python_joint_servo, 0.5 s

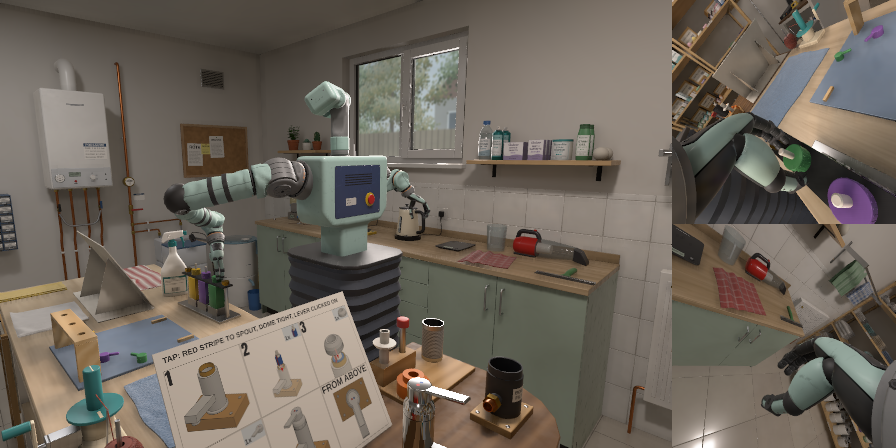R joints 58 15 105 139 -40 -94 23, 31 -561 291, 0 0 -100, -72 -69 0, 40, tips 12 13 104, 18 66 105, 3 66 105. L joints 51 67 -75 108 136 -123 -104, 288 326 154, 0 0 -100, 95 -30 0, 44, tips 13 -11 104, 17 -67 106, 3 -68 105. Torso joints 456. Base. Camera -973 1001 571, 69 -70 -17, -71 -70 -1
right.servo_j([1.016, 0.260, 1.830, 2.433, -0.689, -1.636, 0.394])
right.gripper.move(0.040)
right.move_thumb(0.012, 0.013, 0.104)
right.move_index(0.018, 0.066, 0.105)
right.move_middle(0.003, 0.066, 0.105)
left.servo_j([0.896, 1.178, -1.315, 1.886, 2.369, -2.138, -1.814])
left.gripper.move(0.044)
left.move_thumb(0.013, -0.011, 0.104)
left.move_index(0.017, -0.067, 0.106)
left.move_middle(0.003, -0.068, 0.105)
torso.move(0.456)
base.move(0.000, 0.000, 0.000)

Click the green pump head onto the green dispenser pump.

right.servo_j([1.017, 0.260, 1.830, 2.434, -0.689, -1.636, 0.394])
left.servo_j([0.943, 1.392, -1.284, 1.929, 2.577, -2.017, -1.678])
left.move_middle(0.004, -0.068, 0.105)
